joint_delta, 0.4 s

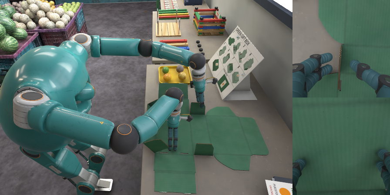R joints 100 36 -74 80 -98 85 -27, 544 -35 17, 0 -1 -100, 5 -100 1, 126, tips 0 -72 145, 12 72 147, -12 71 147. L joints 100 39 -59 60 -109 88 -47, 680 135 85, 19 0 -98, 5 -100 1, 30, tips 0 24 145, 12 -23 146, -12 -23 146. Torso joints 405. Base. Camera 535 -711 790, -12 77 -63, 99 12 -4

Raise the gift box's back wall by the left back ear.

R492495492492493494497499t500501501i500498500m500500500 L487492494490492480497485t500492500i500508500m500508500 B500500500
